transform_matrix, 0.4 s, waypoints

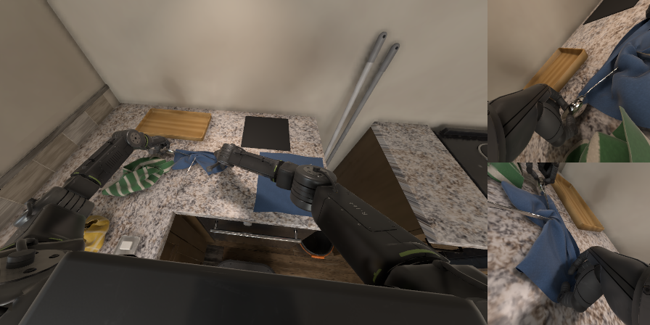R 548 159 912, 0 0 -100, 85 52 0, 7, tips 14 25 91, 15 54 92, 5 36 62, -8 34 55, -18 33 50. L 580 429 937, 0 0 -100, -97 24 0, 0, tips 15 -32 90, 16 -45 91, 6 -38 53, -9 -35 47, -18 -35 43. Base. Head 6 54. Camera 126 10 1540, 58 6 -81, 10 -100 0
right matrix: -0.522 0.853 -0.001 0.548 0.853 0.522 0.004 0.159 0.004 0.001 -1.000 0.912; gripper: 0.007; thumb: 0.014 0.025 0.091; index: 0.015 0.054 0.092; middle: 0.005 0.036 0.062; ring: -0.008 0.034 0.055; little: -0.018 0.033 0.050
left matrix: -0.243 -0.970 -0.003 0.580 -0.970 0.243 -0.005 0.429 0.006 0.002 -1.000 0.937; gripper: 0.000; thumb: 0.015 -0.032 0.090; index: 0.016 -0.045 0.091; middle: 0.006 -0.038 0.053; ring: -0.009 -0.035 0.047; little: -0.018 -0.035 0.043
base: 0.000 0.000 0.000
head: 0.100 0.948

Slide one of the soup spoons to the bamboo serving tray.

right matrix: -0.522 0.853 -0.003 0.548 0.853 0.522 0.002 0.159 0.003 -0.001 -1.000 0.910; thumb: 0.014 0.025 0.090; index: 0.014 0.054 0.093; middle: 0.005 0.037 0.062; ring: -0.009 0.034 0.056
left matrix: -0.243 -0.970 -0.004 0.580 -0.970 0.243 0.004 0.429 -0.003 0.005 -1.000 0.937; thumb: 0.016 -0.037 0.087; index: 0.017 -0.041 0.089; ring: -0.008 -0.033 0.049; little: -0.018 -0.034 0.043
head: 0.097 0.948
